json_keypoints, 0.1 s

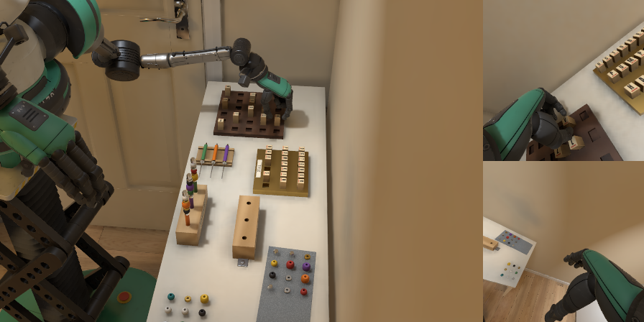R 367 -307 479, -1 0 -100, 100 0 -1, 96, tips 15 -12 123, 21 106 124, 4 106 125, -13 107 122, -28 104 102. L 479 491 44, 1 1 -100, -98 -22 -1, 14, tips 15 -26 124, 15 -67 126, 7 -43 74, -10 -40 66, -21 -39 60. Base. Camera 795 -789 1036, -24 71 -66, 95 31 0
{"right": {"points": [368.5, -307.5, 598.9, 309.5, -307.4, 479.4, 425.5, -307.3, 478.4], "thumb": [15.0, -12.1, 123.1], "index": [21.1, 105.7, 124.2], "middle": [4.0, 106.3, 125.3], "ring": [-12.5, 106.7, 121.6], "little": [-28.1, 104.4, 102.2]}, "left": {"points": [478.1, 489.9, 163.6, 462.2, 487.0, 43.5, 495.2, 494.3, 43.7], "thumb": [15.1, -26.4, 124.1], "index": [15.3, -66.9, 125.6], "middle": [6.7, -43.4, 73.9], "ring": [-9.9, -39.9, 65.8], "little": [-21.4, -39.2, 59.7]}, "base": [0.0, 0.0, 0.000]}

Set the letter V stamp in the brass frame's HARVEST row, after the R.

{"right": {"points": [368.6, -307.5, 598.9, 309.6, -307.4, 479.4, 425.5, -307.4, 478.4], "thumb": [14.9, -12.0, 123.1]}, "left": {"points": [478.2, 489.9, 163.3, 463.3, 487.2, 43.2, 494.3, 494.1, 43.4], "thumb": [15.1, -28.4, 124.1], "index": [15.3, -63.9, 125.6], "middle": [6.6, -43.0, 73.6], "ring": [-10.0, -40.3, 65.2], "little": [-20.7, -39.4, 59.1]}, "base": [0.0, 0.1, 0.000]}
